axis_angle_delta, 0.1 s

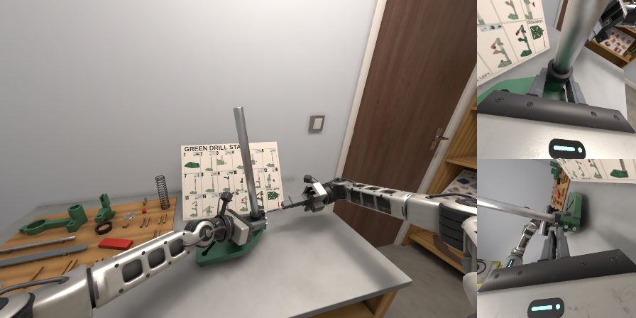R 448 -384 117, 27 95 -17, 40 -27 -88, 4. L 471 -286 73, 18 -93 -33, -97 -21 8, 37. Base. Head -27 21. Camera 124 -42 449, 83 -42 -35, -45 -89 0

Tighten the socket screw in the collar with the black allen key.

right position: -0.2 0.1 0.3; rotation: -0.26 -0.95 0.18 19.7; gripper: 0.0
left position: -0.1 0.0 0.2; rotation: -0.87 -0.39 -0.30 0.4; gripper: 0.0
base: 0.0 0.0 0.0
